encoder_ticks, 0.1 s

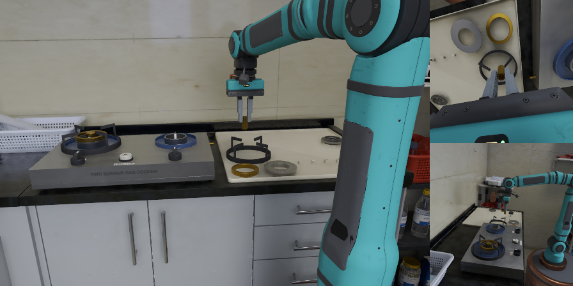R joints -12 -8 108 0 79 12, 563 107 155, 1 -1 -100, 0 100 -1, 16. Camera -461 302 402, 95 -9 -30, -10 -99 -2
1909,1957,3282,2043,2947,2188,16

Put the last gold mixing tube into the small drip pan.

1823,1996,3236,2048,2953,2274,7
